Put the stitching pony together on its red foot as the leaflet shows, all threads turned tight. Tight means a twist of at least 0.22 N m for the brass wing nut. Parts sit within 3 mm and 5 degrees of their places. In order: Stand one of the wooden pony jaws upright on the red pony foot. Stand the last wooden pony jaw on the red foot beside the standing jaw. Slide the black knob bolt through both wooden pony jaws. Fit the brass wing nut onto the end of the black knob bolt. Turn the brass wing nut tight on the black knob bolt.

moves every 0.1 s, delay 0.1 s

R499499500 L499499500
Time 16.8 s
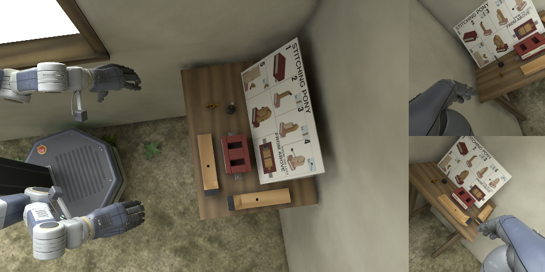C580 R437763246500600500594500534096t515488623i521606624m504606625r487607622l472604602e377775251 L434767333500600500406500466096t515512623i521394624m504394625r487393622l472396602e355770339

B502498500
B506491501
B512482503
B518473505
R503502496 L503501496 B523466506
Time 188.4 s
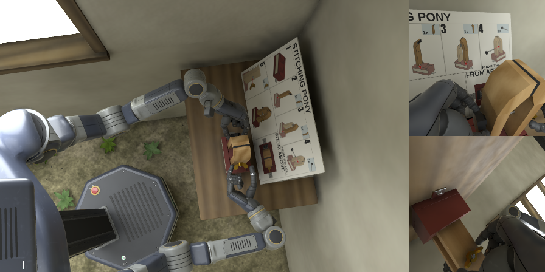C580 R526806279505492600407537508031t525515625i514579626m506543574r490541566l479539559e474792211 L522804307508576436401500488018t516476625i514431625m506455563r490457556l478458551e423793316

R501499490504500483500t488499501i502499501 L498496502t500507500i500493500m500501502r500501502l500501501
R501497484504500483500t488503501i502495501 L497492505t499515499i500485500m500501506l500501504
R499496479503500483500t492503501 L497488508t499515500i500485500m500502507r500502506l501502506
R497494478503500483500t496502500 L494484512m500501507r500501504
R495492479503500483500i500499500 L491479516t500504500m500500506l500500502e501493513
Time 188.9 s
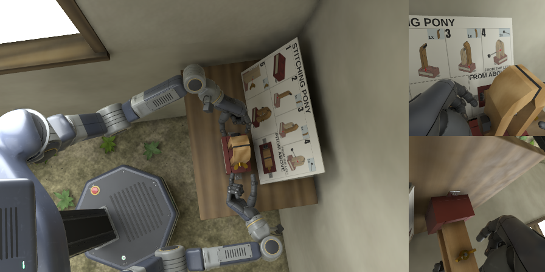C580 R527805271501485599425566511041t517508624i515585625m506543574r490541566l479539559e470795207 L522800310508576436401500488041t515492624i514415625m506457569r490459560l478460555e423792317

R494491480503500483500 L489477518r500500502l500500502
R493490481503500483500t499500500 L488478517r500500502
R494491483503500485500 L489482514
R496494487502500489500 L492486509r500500502l501500502
R498496492501500494500 L495491505r500500502
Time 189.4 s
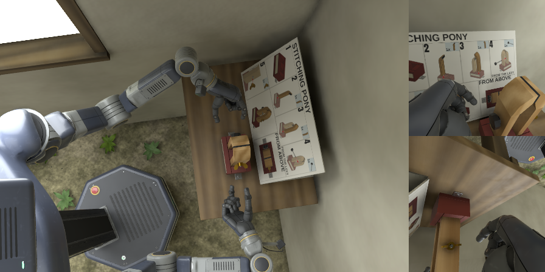C580 R523800261496481598449585514040t515509624i515584625m506543574r490541566l479539559e463799203 L516789319508576436401500487044t515494624i514413625m506457574r490459563l478461558e424789323

R499498497501500498500
R499499499 L499499500r500501501
Lr500501501
hold
hold
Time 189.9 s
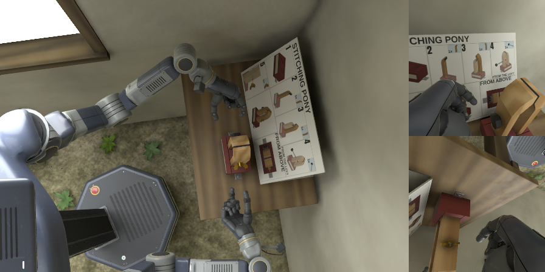C580 R523799259495480598452586515040t515509624i515584625m506543574r490541566l479539559e462799202 L516788320508576436401500488044t515494624i514413625m506457574r490460566l479461559e424788324

hold
hold
hold
hold
hold
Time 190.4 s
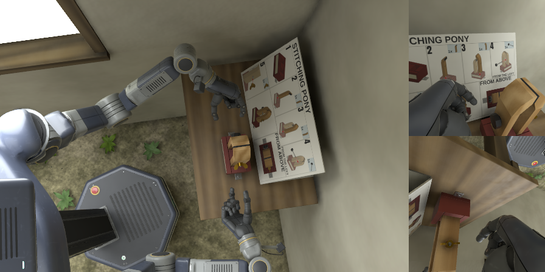C580 R523799259495480598452586515040t515509624i515584625m506543574r490541566l479539559e462799202 L516788320508576436401500488044t515494624i514413625m506457574r490460566l479461559e424788324

done
